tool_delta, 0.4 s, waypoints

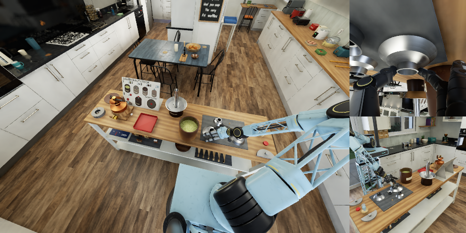R 348 936 530, -42 76 49, -77 -2 -63, 50, tips 0 -39 176, 30 115 165, 0 35 178, -30 115 165. Base. Camera 994, 0 80 60, 100 0 0

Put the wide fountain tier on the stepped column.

R451501442500500500486t500521495i500492505m500470491r500494505 B500500500
